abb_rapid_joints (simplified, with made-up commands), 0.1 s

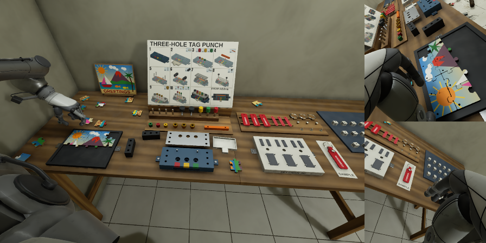R joints 49 116 -53 117 -80 42 -165, 479 -426 1050, 0 0 -100, 99 14 0, 104, tips 9 -10 133, 25 112 135, 7 113 135, -11 113 131. L joints 23 102 -50 69 151 -78 -97, 370 706 893, -10 -5 -99, -48 88 0, 31, tips 14 -18 122, 16 -83 124, 7 -47 80, -11 -43 71. Torso joints 679. Base. Head 28 42. Camera 127 40 1385, 66 35 -67, 47 -88 0
T_ROB_R: MoveAbsJ [48.5,115.8,-52.7,117.5,-79.6,41.8,-165.1], v10, fine, tool0;
T_ROB_R: g_MoveTo 103.7;
T_ROB_R: Set_thumb [8.8,-10.0,133.1];
T_ROB_R: Set_index [24.9,112.3,134.9];
T_ROB_R: Set_middle [6.5,112.7,135.3];
T_ROB_R: Set_ring [-11.4,113.1,131.3];
T_ROB_L: MoveAbsJ [22.8,102.2,-50.4,69.1,151.3,-77.7,-97.0], v10, fine, tool0;
T_ROB_L: g_MoveTo 30.6;
T_ROB_L: Set_thumb [14.4,-18.3,122.3];
T_ROB_L: Set_index [16.3,-82.8,123.7];
T_ROB_L: Set_middle [7.0,-47.5,79.8];
T_ROB_L: Set_ring [-10.6,-43.5,71.2];
Set_torso [679.0];
Set_base [0.0,0.0,0.0];
Set_head [27.7,41.8];

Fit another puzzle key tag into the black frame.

T_ROB_R: MoveAbsJ [48.5,115.7,-52.7,117.5,-79.6,41.9,-165.1], v10, fine, tool0;
T_ROB_L: MoveAbsJ [23.9,100.1,-49.8,64.6,150.8,-75.8,-93.4], v200, fine, tool0;
T_ROB_L: g_MoveTo 30.3;
T_ROB_L: Set_thumb [14.0,-18.3,122.3];
T_ROB_L: Set_index [16.0,-82.6,123.8];
T_ROB_L: Set_middle [7.1,-47.5,79.9];
T_ROB_L: Set_ring [-10.6,-43.7,70.5];
